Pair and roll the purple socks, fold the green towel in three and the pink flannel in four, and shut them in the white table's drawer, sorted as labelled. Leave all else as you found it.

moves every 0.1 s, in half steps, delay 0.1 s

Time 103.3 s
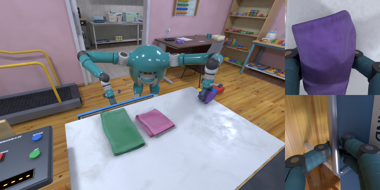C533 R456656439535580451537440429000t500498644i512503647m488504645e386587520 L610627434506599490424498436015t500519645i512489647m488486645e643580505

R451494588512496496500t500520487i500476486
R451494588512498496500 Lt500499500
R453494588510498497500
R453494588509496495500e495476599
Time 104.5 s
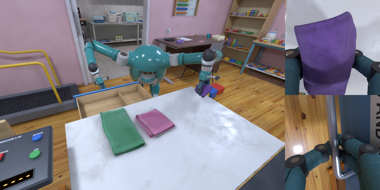C533 R430657486541585468538452421000t500498644i512504647m488503644e387577572 L599614436506599490424498436015t500520646i512489647m488484646e638575500

L416474521
L418476520
Rt500519488i500474484 L417476518500502500500
L419484517504508500500
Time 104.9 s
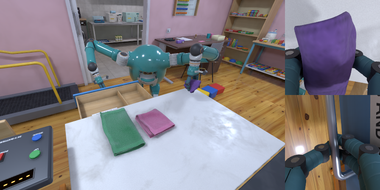C533 R429657488542585469538452421000t500498644i512503647m488503644e388577573 L580608440506599490423498436015t500520646i512489647m488484646e630572494

L420494519509514504500e457486468
L423500517510516506500
L423498517509516504500
L423498517509516504500
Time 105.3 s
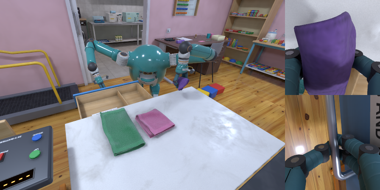C533 R429657488542585469538453421000t500498644i512503647m488503644e388577573 L563608444503600496417500445015t500520646i512489647m488484646e620569487

L428500517509514504500
L456500511506508503500
hold
hold
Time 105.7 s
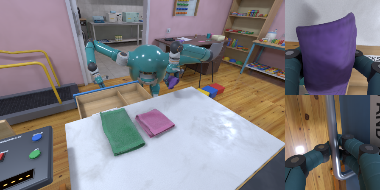C533 R429657488542585469538453421000t500498644i512503647m488503644e388577573 L552608446500600501413501451016t500520646i512489647m488484646e614569483

hold
Rt500518489i500473483
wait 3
R494500514t500514492i500479488m500488494 L464504512
R489504522t500505498i500492497m500496499 L426510523
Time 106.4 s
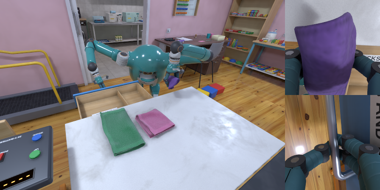C533 R429657488542585469538452421000t500498644i512503647m488503644e388577573 L552608446500600500413500450016t500520646i512489647m488484646e612569482

R484508526t500499500i500501500m500501500 L411512528e444488479
R483506524t500497500i500501500m500502500 L413512527
R481484515t500496500i500500499m500501499 L413512527
R473458505503500501500t500495500i500498497m500500498 L413512527
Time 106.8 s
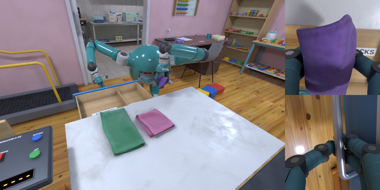C533 R427658491542585469538452421000t500498644i512511649m488508646e389577576 L535610451500600500413500451016t500520646i512489647m488484646e602567478

R460438501506498499500t500486501i500506496m500509498 L413510527
R451426496510496497500t500479500i500515495m500517497 L415510526
R453418484511496494500t500472500i500524497m500526498 L416514525
R463418467512498496500t500476501i500522500m500523501 L420520524
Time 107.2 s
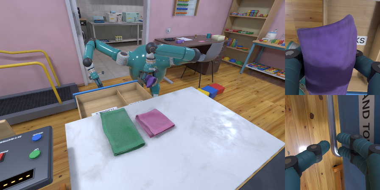C533 R420646491542587474539456419016t500484645i512517646m488518645e390577579 L516613457500600500413500451016t500520646i512489647m488484646e587567474

R480416449m500512501 L432532524e444504497
R501416432503498501500t500494500i500506501m500503501 L445546524
R524430416502500504500e475504409 L456560523
R542450404500502509500e479508394 L465568523
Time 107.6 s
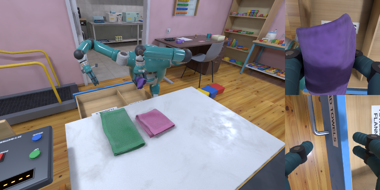C533 R416625478544588479540460417061t500461646i512538646m488539646e385576562 L499621463500600500413500451016t500520646i512489647m488484646e572570473

R557466396500504513500e487508376 L472570519
R564478393501504515500e496516362 L479568516
R565484392499504516500 L487566509
R566482389498504517500 L493566504
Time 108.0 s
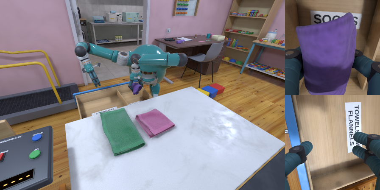C533 R428619455534592480542466416061t500461645i512539647m488538647e384580532 L493637467500600500413500451016t500520646i512489647m488484646e567577471

R567482391499504516500 L498560501
R569482390499504516500 L500554500
R567482391499504516500e575504371 L500546500
R567482391499504516500e591490380 L500538500
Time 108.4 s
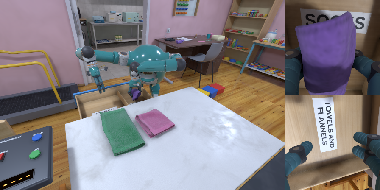C533 R443615430522595479543471415061t500461645i512539647m488538647e397584501 L493650467500600500413500451016t500520646i512489647m488484646e567584469

R564486397498502514500 L500520500
R558496404498502513500
R551506415
R544514423497500504500
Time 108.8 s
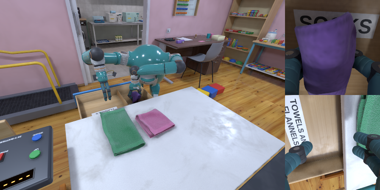C533 R457613409512597479544475414061t500461645i512539647m488538647e418582481 L493654467500600500413500451016t500520646i512489647m488484646e567585469

R538518426
R535518432
R522512459
R507504487
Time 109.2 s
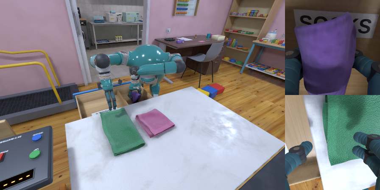C533 R465616394511597478544476414061t500461645i512539647m488538647e434583473 L493654467500600500413500451016t500520646i512489647m488484646e567585469

R497500499500500500500
hold
hold
R501526497t500504500i500496500m500496500 L502494499
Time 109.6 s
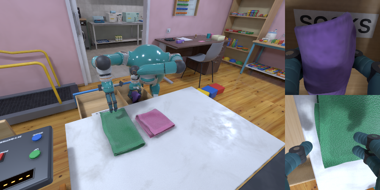C533 R465617393511597478544476414061t500461645i512539647m488538647e434583473 L493654467500600500413500451016t500520646i512489647m488484646e567585469

R500550496500498500500t500505500i500495500m500495500 L500486500t500505500i500494500m500493501
R498546496t500505500i500495500m500495500 L500476500t500516500i500479500m500482501
R499526498t500505500i500495500m500495500 L500462500t500523500i500470500m500475501
R502510499t500505500i500495500m500495500 L500442500t500519499i500475499m500479500
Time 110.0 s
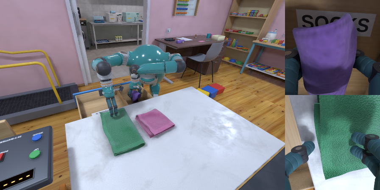C533 R465625393512597479545476414052t500465645i512535647m488534647e432587473 L493650467500600500413500451034t500529646i512479648m488474647e567582469

R503508496i500495500m500495500 L500426500i500483499
R503508492t500505500i500495500m500495500 L502416499
R503508492t500504500i500495500m500495500 L507414496t500502500
R503508494t500504500i500495500m500495500 L525418483e520456512
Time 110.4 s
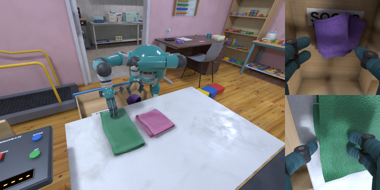C533 R465625392511597479545476414042t500470645i512529647m488529647e434587472 L493633467500600500413500451068t500544645i512458647m488458647e568574472

R505508493t500504500i500495500m500495500 L544424468m500499500e538458512
R505508493t500504501i500495500m500495500 L565430455e554472508
R505508493t500504501i500495500m500495500 L576438447e559484505
R503508492t500504501i500495500m500495500 L576444438497500499500e556486507
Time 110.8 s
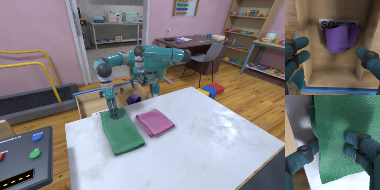C533 R466625391511597479545476414032t500475645i512524647m488523647e436587472 L504616459500600500413500451070t500544645i512457647m488457647e579567474

R503508492t500504500i500495500m500495500 L570454432496500500500e545486508
R504510491t500505500i500495500m500495500 L557472423491498500500
Rt500505500i500495500m500495500 L544488416485496501500
R503508494i500495500m500495500 L537498411482496500500
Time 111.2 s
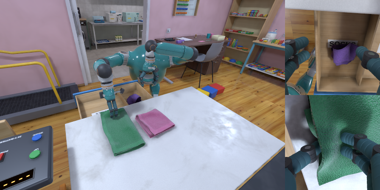C533 R467626390511597479545476414021t500480645i512518647m488518647e438587471 L519608444499600495414497450070t500544645i512457647m488457647e586566475

R503508494t500504500i500495500m500495500 L534500410482496500500
R503508492t500504500i500495500m500495500 L533500411480496501500
R503508494t500504500i500495500m500495500 L533502411480496501500
Rt500504500i500495500m500495500 L534504410480496501500
